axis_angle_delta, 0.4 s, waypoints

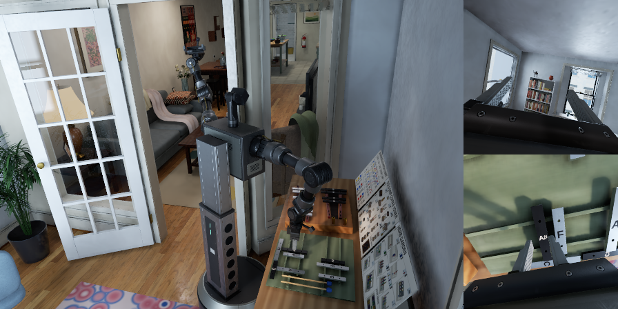R 39 -493 57, -2 2 -100, -83 -56 0, 32. L 175 491 1027, -63 -71 33, -75 66 -3, 110. Base. Camera -1086 -1409 1241, 57 71 -40, 76 -64 -6

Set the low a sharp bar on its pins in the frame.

right position: -0.7 -0.1 -1.0; rotation: -0.44 -0.17 -0.88 1.6; gripper: 2.8
left position: 0.1 0.0 0.0
base: 0.0 0.0 0.0
